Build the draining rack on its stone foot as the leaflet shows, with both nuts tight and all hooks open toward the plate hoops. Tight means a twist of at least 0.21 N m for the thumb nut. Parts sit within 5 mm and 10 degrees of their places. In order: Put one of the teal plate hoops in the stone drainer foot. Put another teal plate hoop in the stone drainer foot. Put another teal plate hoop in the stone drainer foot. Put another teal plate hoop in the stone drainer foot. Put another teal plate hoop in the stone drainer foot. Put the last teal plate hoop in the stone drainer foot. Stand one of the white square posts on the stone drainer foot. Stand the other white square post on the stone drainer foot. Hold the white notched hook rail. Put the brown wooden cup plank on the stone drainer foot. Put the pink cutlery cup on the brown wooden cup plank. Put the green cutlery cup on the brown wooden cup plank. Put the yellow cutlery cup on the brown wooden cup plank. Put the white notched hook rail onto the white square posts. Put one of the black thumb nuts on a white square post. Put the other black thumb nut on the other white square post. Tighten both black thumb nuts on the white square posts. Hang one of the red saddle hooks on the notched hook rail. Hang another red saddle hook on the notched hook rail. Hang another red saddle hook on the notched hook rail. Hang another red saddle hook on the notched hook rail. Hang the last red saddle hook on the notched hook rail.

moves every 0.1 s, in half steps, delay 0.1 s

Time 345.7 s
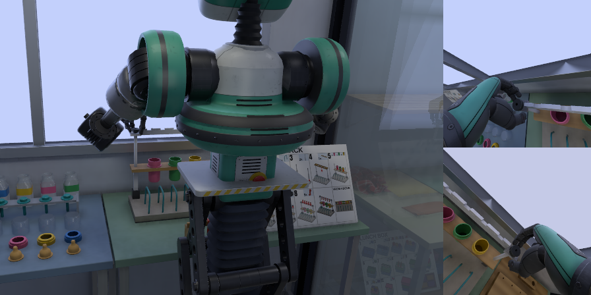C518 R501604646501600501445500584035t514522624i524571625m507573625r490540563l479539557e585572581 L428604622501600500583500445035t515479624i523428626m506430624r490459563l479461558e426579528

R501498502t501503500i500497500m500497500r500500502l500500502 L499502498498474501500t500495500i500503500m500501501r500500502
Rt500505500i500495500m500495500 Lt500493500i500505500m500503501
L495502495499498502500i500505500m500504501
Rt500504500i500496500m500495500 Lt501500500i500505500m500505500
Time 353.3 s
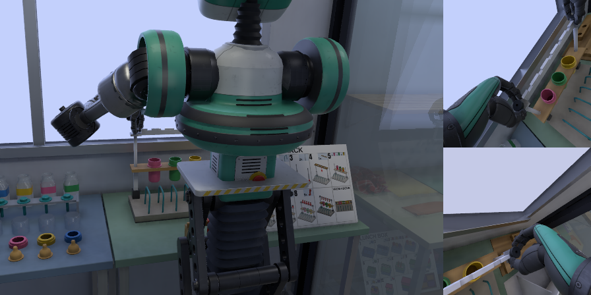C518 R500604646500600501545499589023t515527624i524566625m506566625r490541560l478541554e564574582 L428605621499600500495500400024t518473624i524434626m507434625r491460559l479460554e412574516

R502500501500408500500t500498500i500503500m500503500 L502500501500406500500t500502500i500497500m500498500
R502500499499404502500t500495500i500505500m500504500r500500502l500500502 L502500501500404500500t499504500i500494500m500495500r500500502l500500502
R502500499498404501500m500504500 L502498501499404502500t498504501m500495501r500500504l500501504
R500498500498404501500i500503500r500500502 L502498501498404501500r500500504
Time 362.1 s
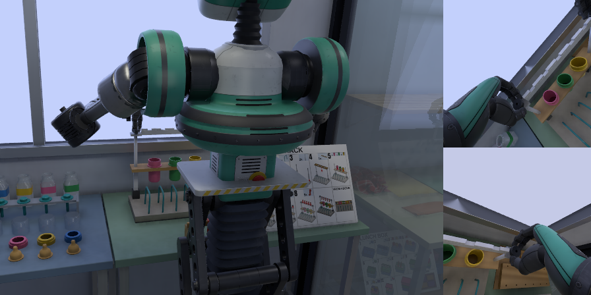C518 R500604646500600502500498600019t515531623i524565625m506565624r490543556l478542551e575574582 L428605621499600500500500400019t520470624i523435625m505436625r490458556l478458551e411574516

Lt496475490m500512495
hold
R500498500
Lt495475489
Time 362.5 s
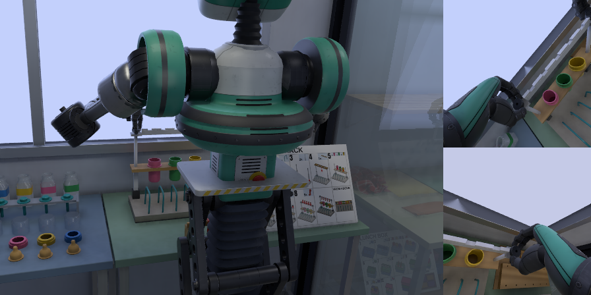C518 R500604646500600502500498600019t515531623i524565625m506565624r490543556l478542550e575574582 L428605621499600500500500400019t519469624i523435625m506436625r490457556l478458551e411574516

R500496500
hold
Lt496473489m500513494
hold
hold
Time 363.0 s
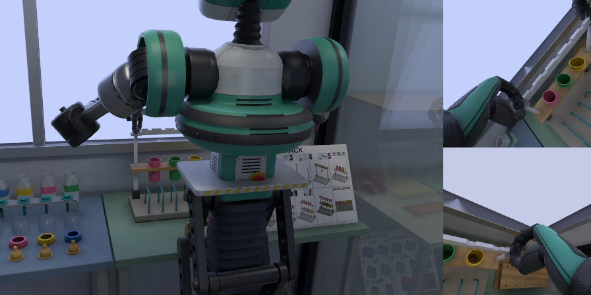C518 R500604646500600501500499600019t515531623i524565625m506565624r490543556l478542550e575573582 L428605622499600500500500400020t516470623i523435625m506436625r490457556l478458551e411574516

Rt502515496i498492498m500493498 Lt498486496i500508498m500507497
R500498500500498500500t501500500i500499500m500499500 L501498498500500500500t501500500i500501500m499500500
Rt500499500i500501500m500501500 L501498498500498500500t500501500i500499500m500499500
R500498500500492500500t500499500i500501500m500502500 L500500500498492499500t500501500i500498500m500499500
R501498498498460499500t500499500i500502500m500502500 L500500500498462499500t499501500i500497500m500498500
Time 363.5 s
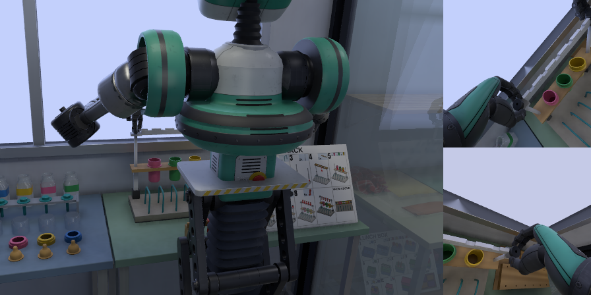C518 R500604646500600501499499600023t515528624i524566625m506566625r490543556l478542550e575573582 L428605621499600501501501400023t517472624i523434625m505434625r490457556l478458551e411574515

R501500498498428499500t500498500i500503500m500503500e554486500 L501500498498428499500t499502500i500497500m500498500
R502500501500412500500t500494500i500505500m500505500r500499504l500499503 L502500499500410500500t499506500i500495500m500495500r500500503l500501503
R504500501500412500500i500503500m500505500r500499503 L502498501499414502500t499505500i500497500r500501504
R504500501499444502500m500502500r500498506l501498506 L502498501499444502500r500502507l501502506
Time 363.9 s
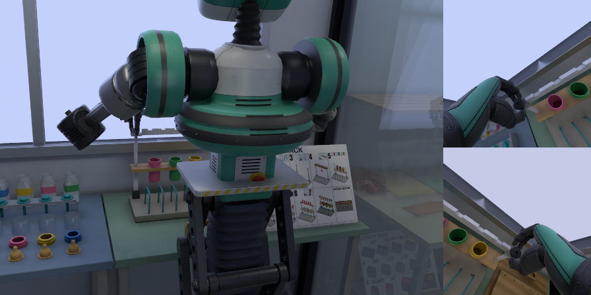C518 R500603646501600501450499586031t515524624i524571625m506571625r490542558l478541552e586570582 L428605621500600500550500414032t516476624i523429625m506430625r490458558l478459552e417577521

R500500500499478502500t500503500i499497500m501498500r500498508l501498507 L502500501499478502500t499497500i501503500m501503500r500502508l501502507
Rt500509500i499492500m501491500 Lt499491501i501508500m501510500l501501505
Rt500503500i500499500m500499500r500500503 Lt500497500i500501500m500502500r500500502
R501498498500502500500t501514496i499494498m499494498r500501499l500500499 Lt501492498i499504499m500503498r500500499l500500499
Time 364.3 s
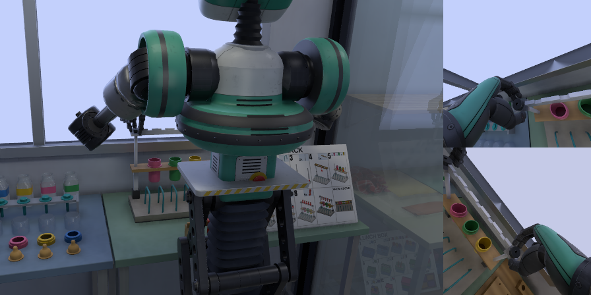C518 R500604646501600501435499576024t515527624i523566625m507567625r490540566l479539559e587570582 L428605621499600500564501423025t515474625i524434625m507434626r490460566l479461559e419578523

Rt503525491i499488496m499489495r500500497l501500497 L500500500i499502499r500500497l500500498
R502500501t504533486i498482495m499483494r500500497 Lt501491498i500505499m500506498l500500498
Ri498483495m500484494r500500497l501501497 Lt500491498i500505499m499507498r500499498l501499498
Ri497483494r500500497 Lt500490498r500499498l501499498
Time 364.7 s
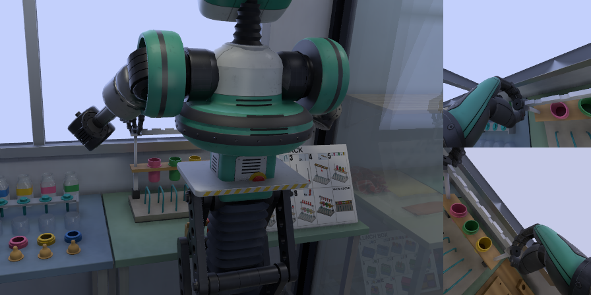C518 R500604646500600501436499577018t515532623i524565625m505565624r490540563l479539557e587570582 L428605621499600500564501423023t515471624i524435625m507433625r490460563l478461557e419578523

Rr500500497l500500498 Lt501488497i499505499m499507498r500499498l500499498
Rr500500497l500500498 Lt501487497m500508498r500499497l500500498
R500500500500504500500l500500498 L500498500500504500500t501486496m500509497l500500498
R500500500500526500500t503530487r500501497l500501498 L500498500500526500500t501485496i499506499e481492487
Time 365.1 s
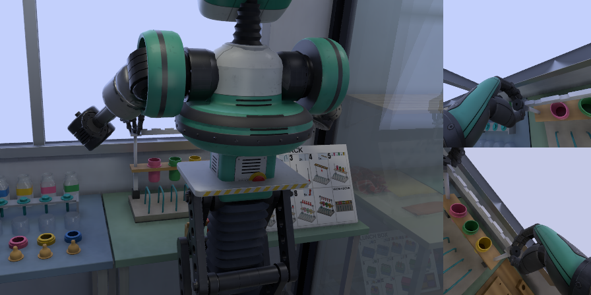C518 R500603646500600501436499577019t515531623i524565625m506565624r490540559l479540554e587570582 L428605621499600500564501423022t515471624i523435625m506433625r490458560l479460555e419578522

R500500500500548500500 L500500500500550500500t501484495i499507498m499510496r500500499
R499500498500560500500t503529488i498485495m499486494l500501498 L499498498500560500500t501483495i499509498r500500499l500499499
R499498498500564500500 L501498498501564498500t501482494i499509497m500510496
R498498499500564500500t504528488r500501499l500501499 L500498500501564498500t500481494i499510497
